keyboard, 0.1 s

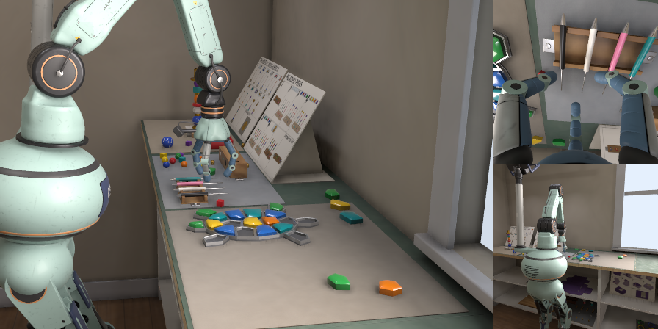R -84 490 1725, -1 100 -1, 22 1 98, 66, tips 0 -41 147, 35 21 146, -35 20 147. Base. Camera 1362, 0 26 97, 100 -2 0

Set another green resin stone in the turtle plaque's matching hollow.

> a2 w25 q6 x1
